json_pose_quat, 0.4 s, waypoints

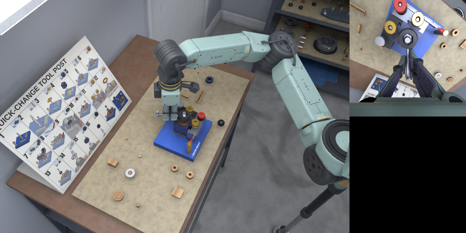R 710 42 130, 1 0 -100, -53 85 0, 7. Base. Camera 421 551 906, 28 -53 -80, -87 -48 1
{"arm": {"position": [0.710, 0.042, 0.130], "rotation": [0.004, -0.278, 0.961, 0.000], "gripper": 0.007}, "base": [0.000, 0.000, 0.000]}

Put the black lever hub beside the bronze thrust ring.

{"arm": {"position": [0.710, 0.043, 0.119], "rotation": [0.004, -0.287, 0.958, 0.000], "gripper": 0.000}}
